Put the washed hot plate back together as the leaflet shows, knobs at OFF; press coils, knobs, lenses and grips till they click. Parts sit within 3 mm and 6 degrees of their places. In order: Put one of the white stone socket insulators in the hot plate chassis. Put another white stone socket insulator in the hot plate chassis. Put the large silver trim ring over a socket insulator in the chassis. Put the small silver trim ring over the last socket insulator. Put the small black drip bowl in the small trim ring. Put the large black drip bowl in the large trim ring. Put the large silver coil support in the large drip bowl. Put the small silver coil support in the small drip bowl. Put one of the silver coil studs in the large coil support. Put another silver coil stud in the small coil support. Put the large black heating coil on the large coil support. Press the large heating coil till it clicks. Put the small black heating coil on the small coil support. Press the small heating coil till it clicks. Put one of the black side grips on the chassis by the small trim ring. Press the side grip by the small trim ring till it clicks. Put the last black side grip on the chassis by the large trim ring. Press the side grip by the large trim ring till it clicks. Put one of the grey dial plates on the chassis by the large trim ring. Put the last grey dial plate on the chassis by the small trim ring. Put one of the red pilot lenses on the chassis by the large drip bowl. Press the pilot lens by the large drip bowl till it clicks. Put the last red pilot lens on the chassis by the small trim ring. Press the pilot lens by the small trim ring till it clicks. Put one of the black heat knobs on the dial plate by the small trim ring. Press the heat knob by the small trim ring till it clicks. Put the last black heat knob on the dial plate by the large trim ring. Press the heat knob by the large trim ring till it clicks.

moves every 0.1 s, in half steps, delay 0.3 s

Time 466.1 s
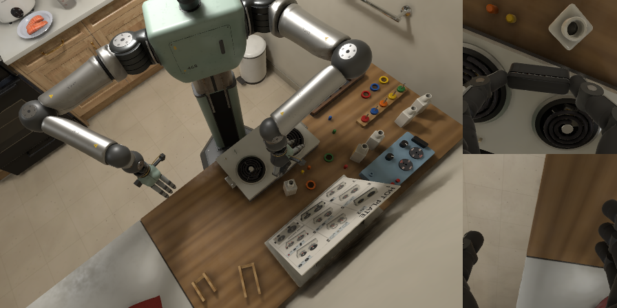C565 R385754330500600500581500441115t500433645i523566647m500566647r477566647e323658359 L510757345518598498433511427059t500538645i523397628m500461647r477397628e549647373

L409496492518570499500
L408496494520572500500
L408494494520572500500
L408496494519570502500
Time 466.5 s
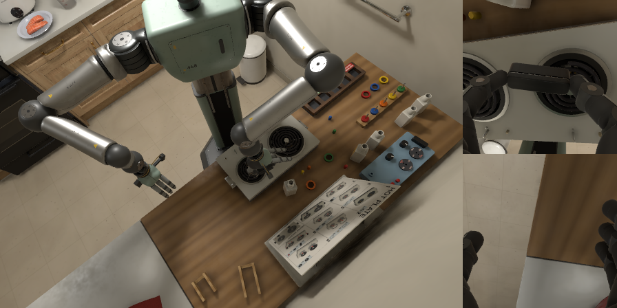C565 R385754330500600500581500441115t500433645i523566647m500566647r477566647e323658359 L492757343519598501408518466059t500538645i523397628m500461647r477397628e535645366

L408498494519570502500
L410504495520570503500
L415518494520570503500
L440548496519566505500
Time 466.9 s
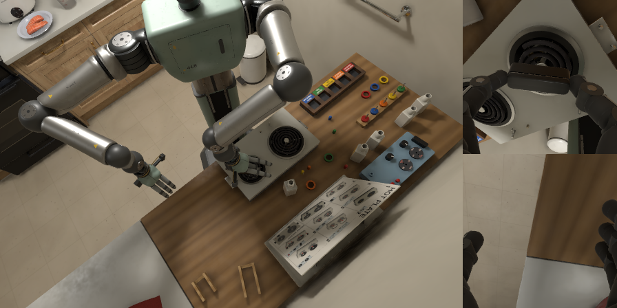C565 R385755330500600500581500441115t500433645i523566647m500566647r477566647e323658359 L470756341521598506405519526059t500538645i523397628m500461647r477397628e509644360

L466574498516558505500e443566501
L489584501510536503500e464574500
L500578503e479572501
L503546502499502502500e493548499
